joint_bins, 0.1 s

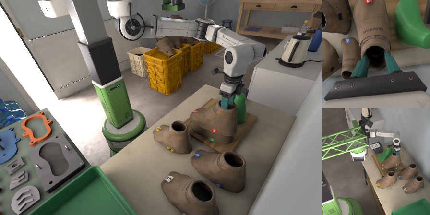R joints -68 78 93 98 -78 -89 -31, 769 129 225, 0 0 -100, -1 100 0, 47. Torso joints 541. Base. Camera 987 -451 701, -58 51 -63, 71 70 -9

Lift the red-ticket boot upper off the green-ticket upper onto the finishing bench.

129 133 121 132 122 121 123 140 128 128 128 128
